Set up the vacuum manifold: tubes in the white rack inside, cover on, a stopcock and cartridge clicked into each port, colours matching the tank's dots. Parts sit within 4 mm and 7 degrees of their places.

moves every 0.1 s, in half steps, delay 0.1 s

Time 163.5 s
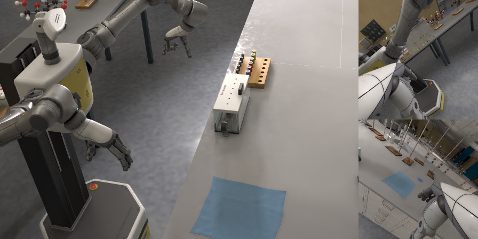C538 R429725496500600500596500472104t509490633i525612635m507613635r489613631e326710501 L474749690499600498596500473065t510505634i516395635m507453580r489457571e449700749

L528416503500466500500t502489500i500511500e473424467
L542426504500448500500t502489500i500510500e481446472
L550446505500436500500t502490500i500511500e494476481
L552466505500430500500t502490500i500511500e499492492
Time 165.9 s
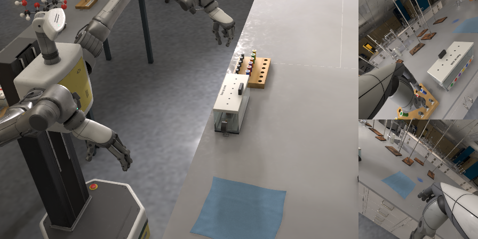C538 R428724496500600500596500472104t509490633i525612635m507613635r489613631e326710501 L528748692499600500409499542011t515469635i516431635m507453580r489457571e435689757

L546586501500438498500e550526467
L538598500500454498500
L524598501500470498500
L510582499500486498500e535546494
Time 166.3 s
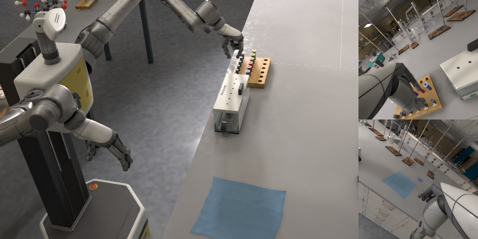C538 R429725495500600500596500472104t509490633i525612635m507613635r489613631e326710501 L537767692499600500400499508011t515469634i516431636m507453580r489457571e444695751

L500558500e524540502
L496530502500500498500
hold
hold
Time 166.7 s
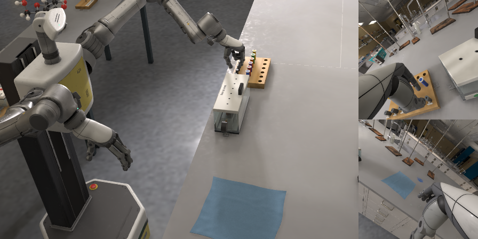C538 R429724496500600500596500472104t509490633i525612635m507613635r489613631e326710501 L537775692500600500400500506011t515469634i516431636m507453580r489457571e447700752

hold
hold
hold
L500512502
L498528502
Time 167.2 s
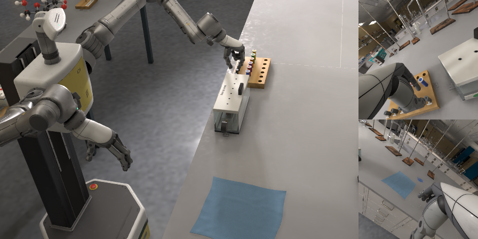C538 R429724496500600500596500472104t509490633i525612635m507613635r489613631e326710501 L537775692500600500400500506011t515469634i516431636m507453580r489457571e447700752

L498540502
L498542502
L498534502
L498522502
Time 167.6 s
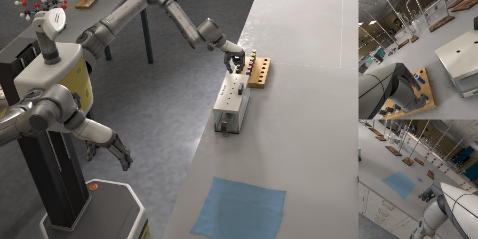C538 R429724496500600500596500472104t509490633i525612635m507613635r489613631e326710501 L537784692500600500400500506011t515469634i516431636m507453580r489457571e449704752

L498510504
hold
hold
hold
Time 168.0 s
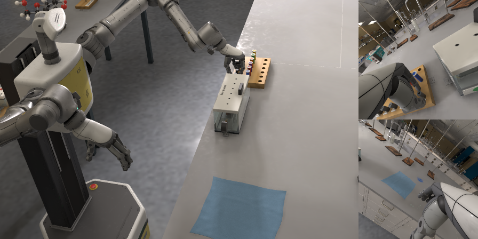C538 R428724496500600500596500472104t509490633i525612635m507613635r489613631e326710501 L537786692500600500400500506011t515469634i516431636m507453580r489457571e450705752

hold
L500500502t501496500i501504500
L500502502t501494500i501505500
Li501505500
Lt501495500i500505500
Lt501495500i500505500
